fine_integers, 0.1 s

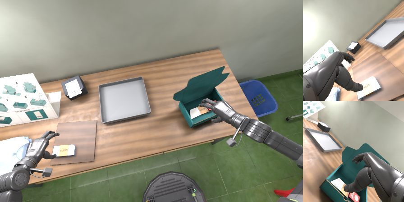R 464 -230 194, 37 17 -91, 83 38 41, 83, tips 15 -2 124, 24 96 126, 6 96 125, -10 40 66, -21 39 59. L 494 522 161, 24 -5 -97, -95 18 -25, 82, tips 15 2 124, 24 -96 125, 6 -95 125, -10 -41 66, -21 -39 60. Base. Camera 252 86 910, 43 -8 -90, -24 -97 -3
46418,-23001,19368,15496,24164,5193,8319,1510,-221,12431,2417,9584,12574,639,9611,12500,-978,4015,6597,-2140,3928,5947,49416,52221,16066,-19001,22841,-2970,8248,1484,207,12417,2354,-9550,12543,585,-9531,12526,-1008,-4051,6649,-2113,-3874,5989,0,0,0

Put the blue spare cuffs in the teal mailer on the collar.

46429,-22997,19359,15505,24170,5208,8306,1517,-211,12434,2414,9604,12571,636,9617,12495,-980,4021,6611,-2076,3911,5883,49683,54978,11837,-19611,22974,-2012,8236,1486,199,12420,2351,-9568,12541,582,-9548,12526,-1012,-4064,6646,-2085,-3865,5990,1,-9,1
